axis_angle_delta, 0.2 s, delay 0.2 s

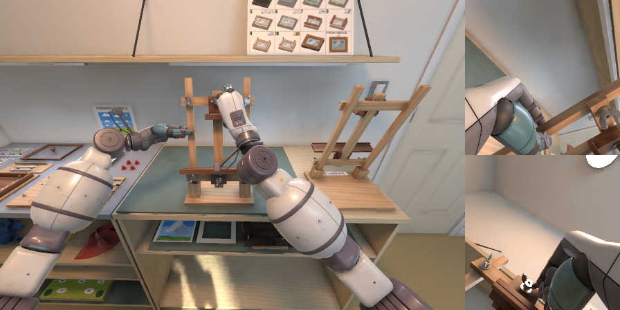R 831 26 1250, 98 18 4, -8 22 97, 0, tips 30 55 100, 25 63 155, 9 55 93. L 869 160 1122, 0 -100 0, -96 0 26, 1, tips 22 -43 153, 24 -73 155, 9 -56 78. Base. Head 0 30. Camera 234 0 1393, 87 0 -50, 0 -100 0

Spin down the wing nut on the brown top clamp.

right position: -0.6 0.9 -2.4; rotation: -0.37 -0.63 -0.68 0.1; thumb: 0.1 0.1 0.0; index: 0.0 -0.5 -0.2; middle: 0.0 0.0 0.0
left position: 0.0 0.0 0.0; gripper: 0.0; thumb: 0.3 -2.1 -0.7; index: 0.4 2.4 -1.0; middle: 0.0 0.0 0.0
base: 0.0 0.0 0.0
